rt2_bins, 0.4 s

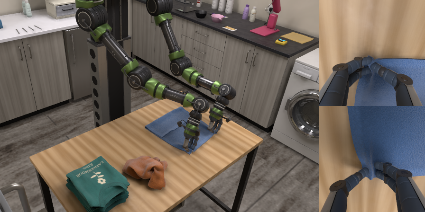R 666 -48 839, 2 3 -100, -19 98 3, 12, tips 0 -15 146, 12 14 147, -12 15 147. L 647 162 835, 0 3 -100, 8 -100 -2, 0, tips 0 6 140, 12 -8 143, -12 -8 143. Base. Camera 1392 -952 1851, -61 57 -56, 66 75 5

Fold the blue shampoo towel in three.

0 128 132 127 128 128 128 255 128 133 128 128 124 128 128 125 128 129 125 127 128 128 128 255 128 127 128 128 129 127 128 129 128 128 128 128
